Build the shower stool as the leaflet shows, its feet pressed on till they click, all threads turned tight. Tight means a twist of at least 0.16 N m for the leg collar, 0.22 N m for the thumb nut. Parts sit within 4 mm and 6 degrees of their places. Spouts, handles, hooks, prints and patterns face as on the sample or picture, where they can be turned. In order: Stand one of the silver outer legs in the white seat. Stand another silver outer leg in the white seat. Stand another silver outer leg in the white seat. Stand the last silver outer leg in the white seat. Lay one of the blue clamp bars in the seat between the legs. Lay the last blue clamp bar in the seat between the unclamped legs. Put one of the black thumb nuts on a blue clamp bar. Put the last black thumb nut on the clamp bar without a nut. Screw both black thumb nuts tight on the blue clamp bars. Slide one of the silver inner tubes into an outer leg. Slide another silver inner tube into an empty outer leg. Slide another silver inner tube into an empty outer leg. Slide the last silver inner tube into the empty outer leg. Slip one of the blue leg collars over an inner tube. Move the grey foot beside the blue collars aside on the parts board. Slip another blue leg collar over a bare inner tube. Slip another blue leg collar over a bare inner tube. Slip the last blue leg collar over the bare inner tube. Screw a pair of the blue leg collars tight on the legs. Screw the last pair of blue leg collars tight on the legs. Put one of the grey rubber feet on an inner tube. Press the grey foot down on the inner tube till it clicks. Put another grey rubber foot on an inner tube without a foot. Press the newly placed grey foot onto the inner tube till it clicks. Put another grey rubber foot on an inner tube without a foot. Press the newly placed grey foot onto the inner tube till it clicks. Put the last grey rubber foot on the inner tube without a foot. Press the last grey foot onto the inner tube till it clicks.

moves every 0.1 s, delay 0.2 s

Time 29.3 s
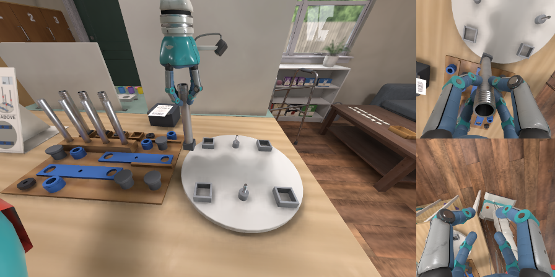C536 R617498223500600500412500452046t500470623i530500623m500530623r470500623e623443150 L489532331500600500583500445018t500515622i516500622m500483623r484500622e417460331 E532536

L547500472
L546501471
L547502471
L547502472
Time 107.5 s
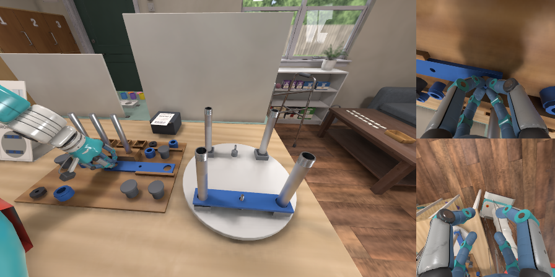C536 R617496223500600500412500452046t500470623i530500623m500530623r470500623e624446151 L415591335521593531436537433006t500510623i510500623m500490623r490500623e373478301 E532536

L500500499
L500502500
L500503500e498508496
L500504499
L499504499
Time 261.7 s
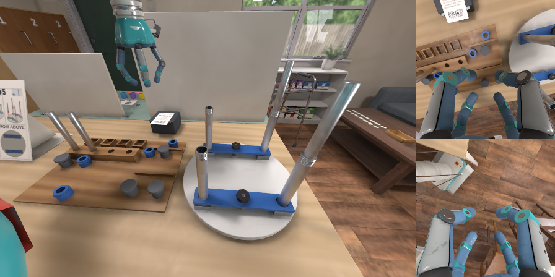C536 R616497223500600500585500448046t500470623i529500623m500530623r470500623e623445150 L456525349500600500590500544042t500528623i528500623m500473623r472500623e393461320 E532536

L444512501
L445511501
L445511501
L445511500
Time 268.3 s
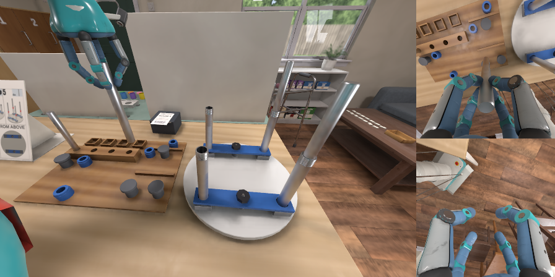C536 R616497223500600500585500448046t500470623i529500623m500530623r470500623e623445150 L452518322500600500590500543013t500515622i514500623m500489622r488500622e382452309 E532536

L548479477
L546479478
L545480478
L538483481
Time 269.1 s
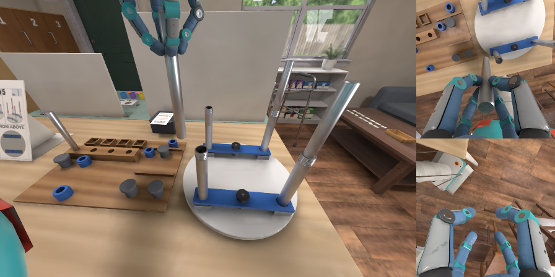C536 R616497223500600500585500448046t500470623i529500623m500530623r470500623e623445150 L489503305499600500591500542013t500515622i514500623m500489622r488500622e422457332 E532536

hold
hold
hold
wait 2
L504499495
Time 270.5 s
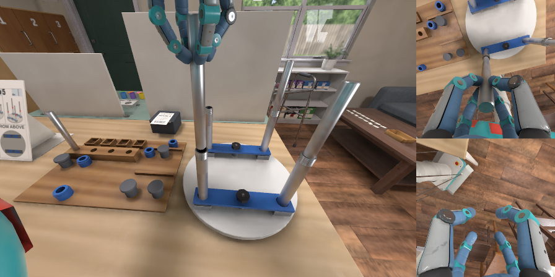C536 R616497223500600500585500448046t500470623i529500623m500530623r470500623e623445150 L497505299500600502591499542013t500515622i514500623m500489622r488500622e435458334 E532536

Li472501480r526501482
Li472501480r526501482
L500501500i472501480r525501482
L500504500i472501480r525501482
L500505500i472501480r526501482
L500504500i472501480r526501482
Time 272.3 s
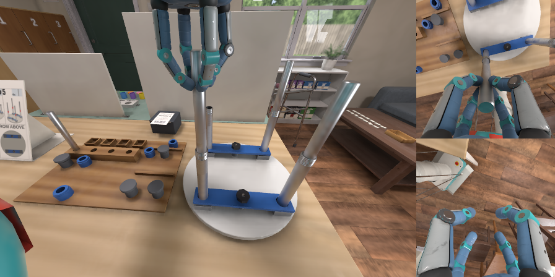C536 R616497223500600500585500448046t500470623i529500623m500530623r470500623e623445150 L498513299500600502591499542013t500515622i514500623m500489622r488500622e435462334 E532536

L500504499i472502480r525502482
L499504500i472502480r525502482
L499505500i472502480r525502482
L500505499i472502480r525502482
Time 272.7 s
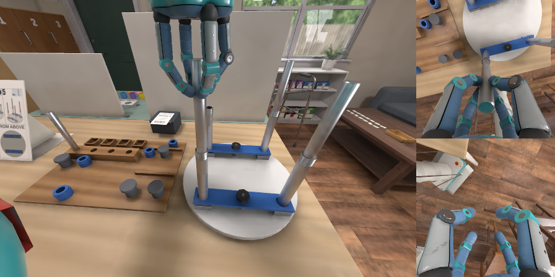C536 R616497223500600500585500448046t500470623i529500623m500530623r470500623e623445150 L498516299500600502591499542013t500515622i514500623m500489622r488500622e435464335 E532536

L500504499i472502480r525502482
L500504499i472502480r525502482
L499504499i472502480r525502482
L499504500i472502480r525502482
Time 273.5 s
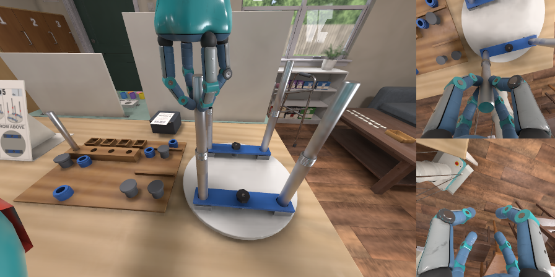C536 R616497223500600500585500448046t500470623i529500623m500530623r470500623e623445150 L498520299500600502591499542013t500515622i514500623m500489622r488500622e435467335 E532536

L499499499i472502480m501524483r525502482
Li472502480m501524483r525502482
L500499500i472502480m501524483r525502482
Li472502480m501524483r525502482
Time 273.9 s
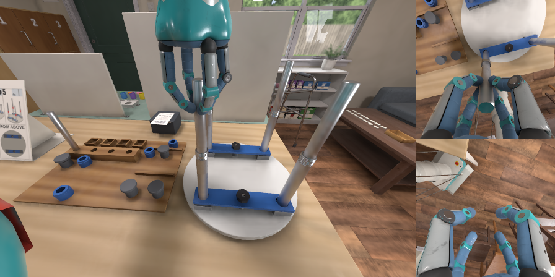C536 R616497223500600500585500448046t500470623i529500623m500530623r470500623e623445150 L498521299500600502591499542013t500515622i514500623m500489622r488500622e435468335 E532536

Li472502480m501524483r525502482
Li472502480m501524483r525502482
Li472502480m501524483r525502482
Li472502480m501524483r525502482
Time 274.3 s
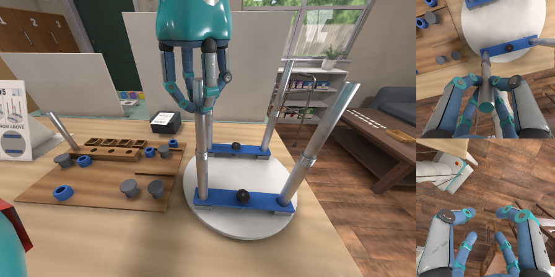C536 R616497223500600500585500448046t500470623i529500623m500530623r470500623e623445150 L498521299500600502591499542013t500515622i514500623m500489622r488500622e435468335 E532536

Li472502480m501524483r525503482
Lt500484491i476502484m501521486r522502486
L499499499500501500500t500493497i489501495m500510495r510501495
Lt500501500i501500500m500499500r499500500
L500499500500502500500t500502500i501500500m500498500r498500500
L500499500t500503500i502500500m500497500r497500500
L499491499t500503500i503500500m500497500r497500500
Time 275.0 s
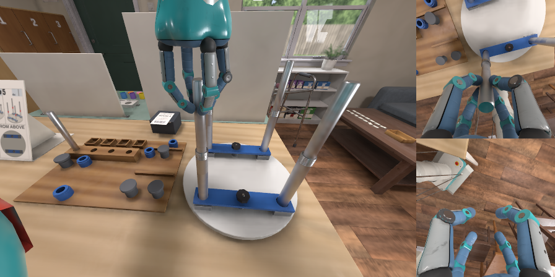C536 R616497223500600500585500448046t500470623i529500623m500530623r470500623e623445150 L498521299500600502591499541016t500517623i516500623m500487623r487500623e435468335 E532536

L499480499500498500500t500510500i512500499m500487500r487500500
L497465499m500487500
L493455501t500506500i508500500
L478465507
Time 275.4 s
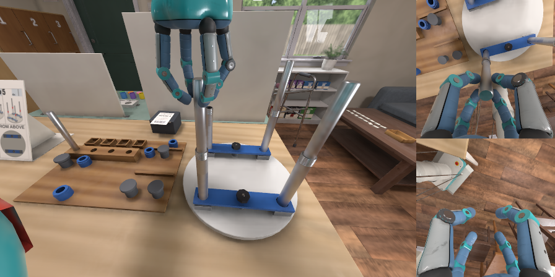C536 R616497223500600500585500448046t500470623i529500623m500530623r470500623e623445150 L497516299500600502591499542030t500524623i522500623m500480623r480500623e435466335 E532536

L462484515500499500500
L451501520
L448511521
L449515521
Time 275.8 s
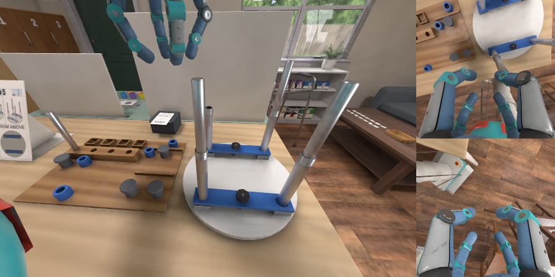C536 R616497223500600500585500448046t500470623i529500623m500530623r470500623e623445150 L486504304501600502591498542041t500527623i527500623m500473623r473500623e423458333 E532536

L449515521500500501500
L449514521
L449515521
L450515521500500501500
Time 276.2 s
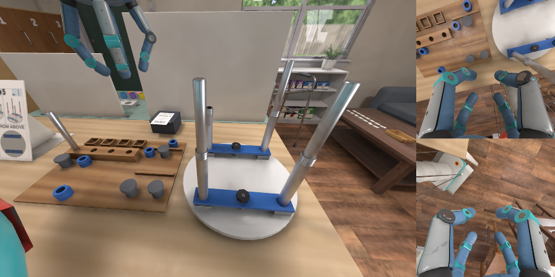C536 R616497223500600500585500448046t500470623i529500623m500530623r470500623e623445150 L464511313501600502590499543041t500527623i528500623m500473623r473500623e395456320 E532536

L450514521
L450514521
L449514521499500500500
L449514520
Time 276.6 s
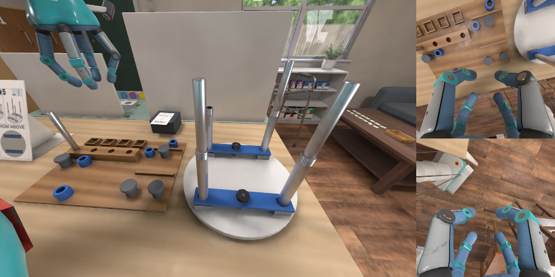C536 R616497223500600500585500448046t500470623i529500623m500530623r470500623e623445150 L440519323500600502590499543041t500527623i528500623m500473623r473500623e375444296 E532536

L450514520e494489478
L451515521500500501500
L451515522
L450515521
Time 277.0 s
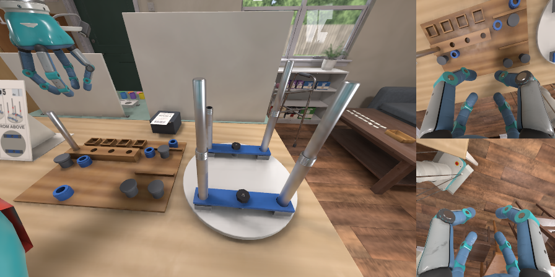C536 R616497223500600500585500448046t500470623i529500623m500530623r470500623e623445150 L421525331501600501590499544041t500527623i528500623m500473623r473500623e373439287 E532536

L450514520499500500500
L450514520
L451515521
L452515520500499500500
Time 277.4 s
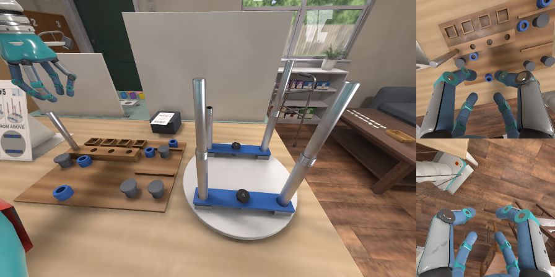C536 R616497223500600500585500448046t500470623i529500623m500530623r470500623e623445150 L400531340500600500590499544041t500527623i528500623m500473623r473500623e372438285 E532536

L455513519
L463510515
L474507511
L486504506
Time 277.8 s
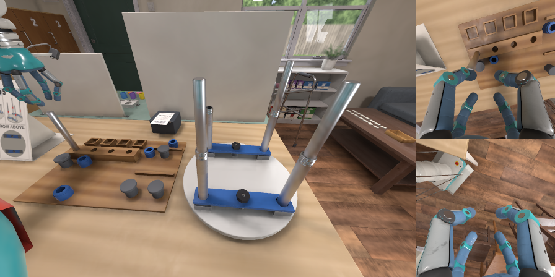C536 R616497223500600500585500448046t500470623i529500623m500530623r470500623e623445150 L379538348500600500589499545041t500527623i528500623m500473623r473500623e372442289 E532536

L495501501
hold
hold
hold
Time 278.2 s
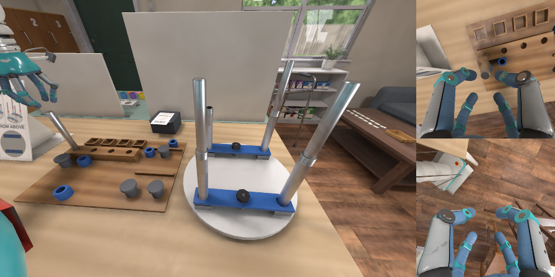C536 R616497223500600500585500447046t500470623i529500623m500530623r470500623e623445150 L374540351500600501589500545041t500527623i528500623m500473623r473500623e373444291 E532536

hold
L500506500
L500514501
L500521501
L500524501
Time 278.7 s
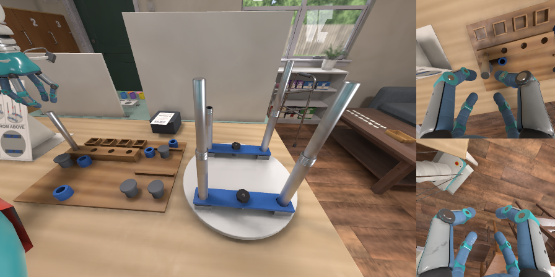C536 R616497223500600500585500448046t500470623i529500623m500530623r470500623e623445150 L374541351500600501589500545041t500527623i528500623m500473623r473500623e373444292 E532536

L500524501
L500523500
L500519500
L500515500
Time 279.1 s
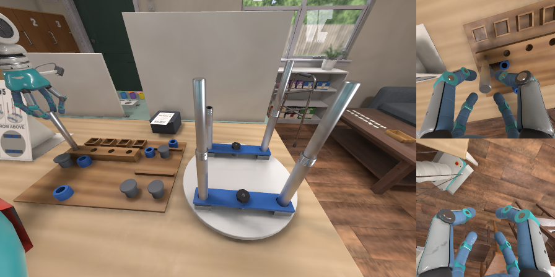C536 R616497223500600500585500448046t500470623i529500623m500530623r470500623e623445150 L374551351500600500589500545041t500527623i528500623m500473623r473500623e373450296 E532536

L500508499
hold
hold
hold
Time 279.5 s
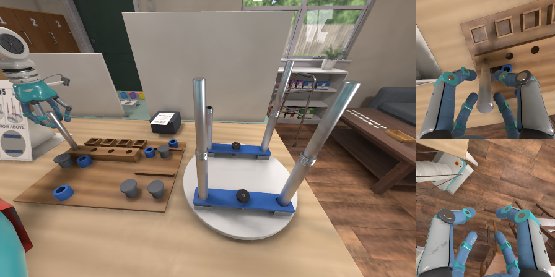C536 R616497223500600500585500448046t500470623i529500623m500530623r470500623e623445150 L374558351500600501589500545041t500527623i528500623m500473623r473500623e374453299 E532536

Lt500497500i496500500m500503500r503500500
Lt500496500i495500500m500504500r504500500
Lt500496500i495500500r504500500
Lt500496500i495500500m500504500r504500500
Lt500496500i495500500m500504500r504500500
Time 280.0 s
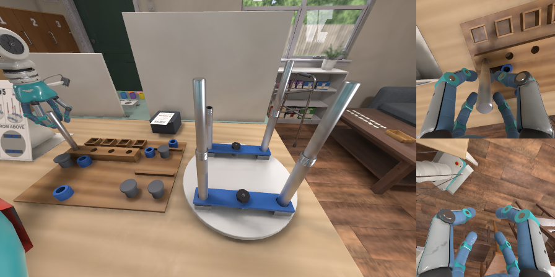C536 R616497223500600500585500448046t500470623i529500623m500530623r470500623e623445150 L374558351500600501589500545037t500525623i525500623m500474623r474500623e374453299 E532536

Lt500496500i495500500m500504500r504500500
Lt500496500i495500500m500504500r504500500
Lt500496500i495500500m500504500r504500500
Lt500496500i495500500m500504500r505500500
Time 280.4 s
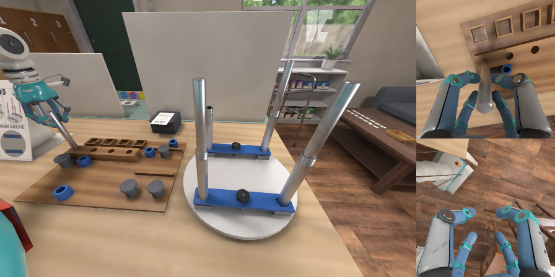C536 R616497223500600500585500448046t500470623i529500623m500530623r470500623e623445150 L374558351500600501589500545028t500520623i520500623m500479623r479500623e374453299 E532536

Lt500496500i495500500m500504500r505500500
Lt500496500i494500500m500504500r505500500
Lt500496500i499500499m500504500r501500500
Lt500499500i497500499m500501500r502500499
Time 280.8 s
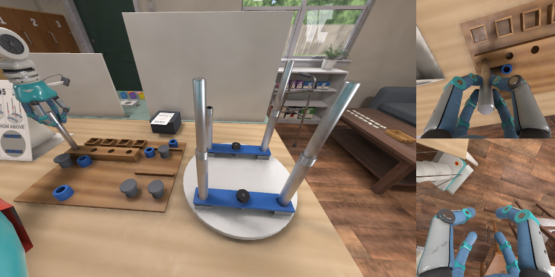C536 R616497223500600500585500448046t500470623i529500623m500530623r470500623e623445150 L374558351500600501589500545019t500515623i515500624m500483623r483500623e374453299 E532536

Lt500493496i486500493m500511494r513500493
Lt500486491i476500485m500521487r523500486
Lt500481487i471500479m500527481r529500480
L500497500t500482489i472500480m500526483r528500482
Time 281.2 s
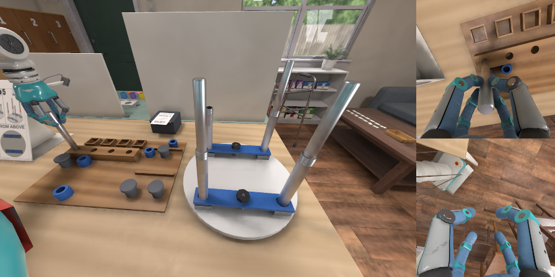C536 R616497223500600500585500448046t500470623i529500623m500530623r470500623e623445150 L374558351500600501589500545015t500513623i513500623m500485623r485500623e374453299 E532536

L500489500
L501478500
L506465500
L514458499
L530464498
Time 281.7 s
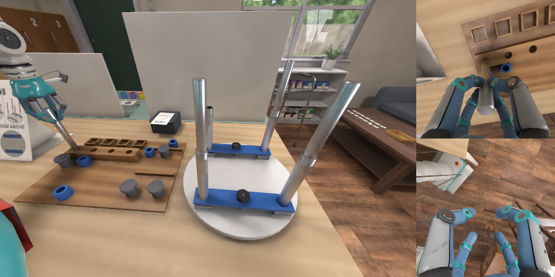C536 R616497223500600500585500448046t500470623i529500623m500530623r470500623e623445150 L375552351500600501589500545013t500512622i512500623m500486622r485500622e373449295 E532536

L544474498
L551480499
L552481500
L552481499
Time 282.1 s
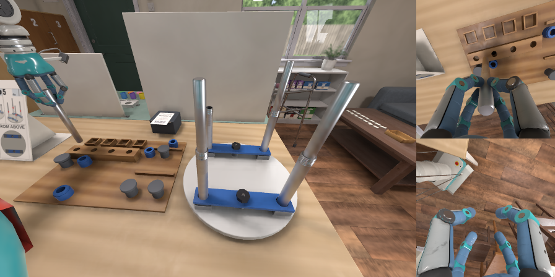C536 R616497223500600500585500448046t500470623i529500623m500530623r470500623e623445150 L386539351500600501589500545013t500513622i512500623m500486622r485500622e373444292 E532536

L551481499500501500500
L551481499
L552481499
L552480498
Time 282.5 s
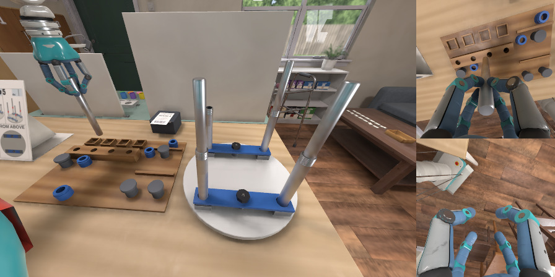C536 R616497223500600500585500448046t500470623i529500623m500530623r470500623e623445150 L409531351500600500590500544013t500513622i512500623m500486622r485500622e374446295 E532536

L552480499e515510524
L552481499e518510526
L552480499
L551481498
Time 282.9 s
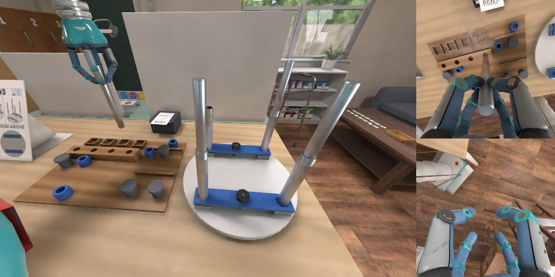C536 R616497223500600500585500448046t500470623i529500623m500530623r470500623e623445150 L431524350500600500590500544013t500512622i512500623m500486622r485500622e379451304 E532536

L552480499
L552481498
L552481498
L552480499501500499500
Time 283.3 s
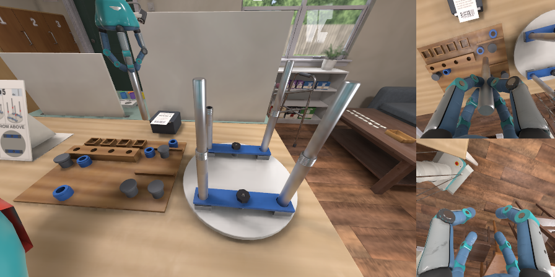C536 R616497223500600500585500448046t500470623i529500623m500530623r470500623e623445150 L454515350500600500590500544013t500512622i512500623m500486622r485500622e390455317 E532536

L551480499
L549482498
L545483498
L536486498
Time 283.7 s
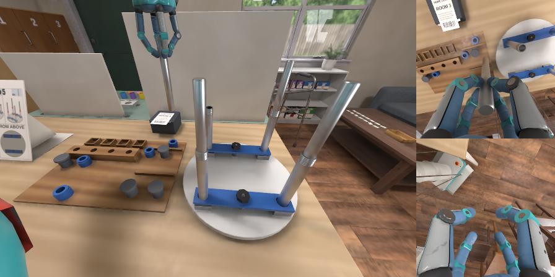C536 R616497223500600500585500448046t500470623i529500623m500530623r470500623e623445150 L476508350500600500590500543013t500512622i512500623m500486622r485500622e407458327 E532536

L524490498
L511495499
hold
hold
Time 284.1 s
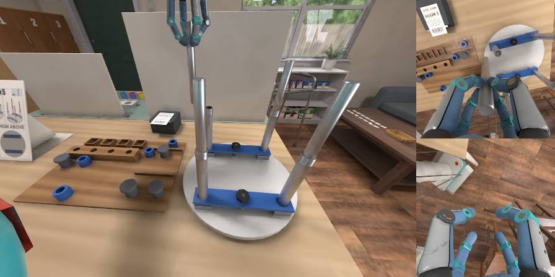C536 R616497223500600500585500448046t500470623i529500623m500530623r470500623e623445150 L492502349500600501590500543013t500512622i512500623m500486622r485500622e422458332 E532536

hold
L507499499
L515499500499501500500
L520500500
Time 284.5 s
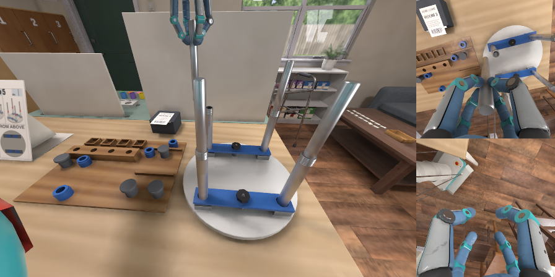C536 R616497223500600500585500448046t500470623i529500623m500530623r470500623e623445150 L493502350500600501590500543013t500512622i512500623m500486622r485500622e423458332 E532536

L520501500
L514504500
L506507500
L501505499
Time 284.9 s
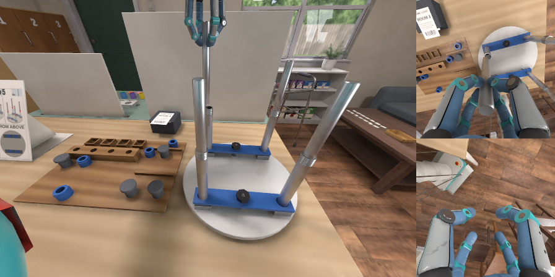C536 R616497223500600500585500448046t500470623i529500623m500530623r470500623e623445150 L501503350500600500591500542013t500512622i512500623m500486622r486500622e430459334 E532536

hold
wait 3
L500500500
L500502500
L500504499
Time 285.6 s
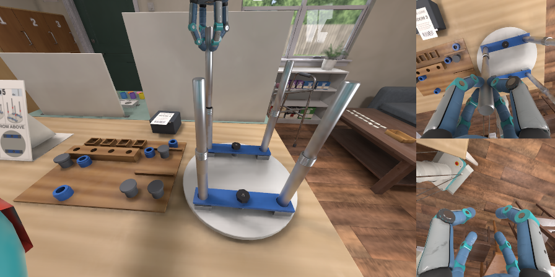C536 R616497223500600500585500448046t500470623i529500623m500530623r470500623e623445150 L502505350500600500590500543013t500512622i512500623m500486622r485500622e432460334 E532536

L499504499
L499504499
L499504499
L500504499
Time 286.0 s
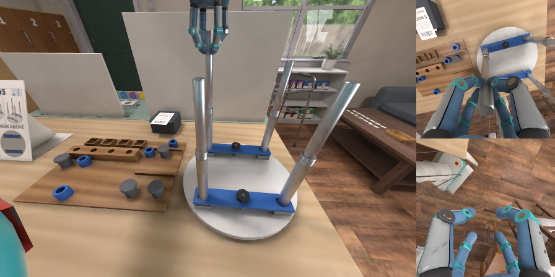C536 R616497223500600500585500448046t500470623i529500623m500530623r470500623e623445150 L502507350500600500591500543013t500512622i512500623m500486622r485500622e432461334 E532536

L500504499
L500505499i473500482m499525484
L499505500m499525484
L499504500m499525484
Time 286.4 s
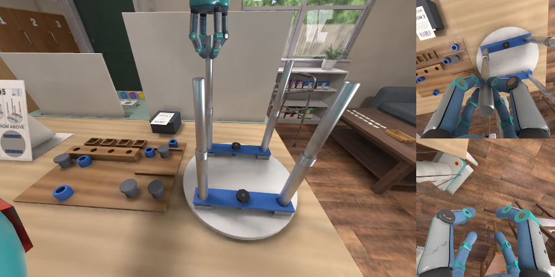C536 R616497223500600500585500448046t500470623i529500623m500530623r470500623e623445150 L502509350500600500590500543013t500512622i512500623m500486622r485500623e432462334 E532536

L500503499i473500481m499525483
L500504499m499525483
L500504499m499525483
L500504499m499525484
